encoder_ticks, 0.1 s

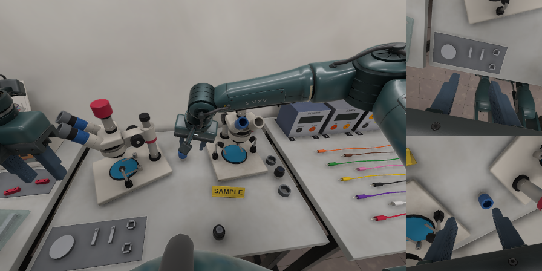R joints 101 20 -109 97 -100 62 93, 512 -20 920, 34 13 -93, 16 97 20, 52. L joints 131 66 -114 126 112 -92 56, 340 261 1041, 0 -1 -100, -2 -100 1, 44. Torso joints 366. Base. Camera 113 -10 1303, 75 -9 -65, -12 -99 0
3201,2281,809,3157,906,2755,3103,52,3542,2798,754,3487,3317,1001,2689,44,366,0,0,2048

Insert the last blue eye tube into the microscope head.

3143,2180,800,2963,963,2751,2845,52,3542,2799,754,3486,3317,1001,2688,44,366,0,0,2048
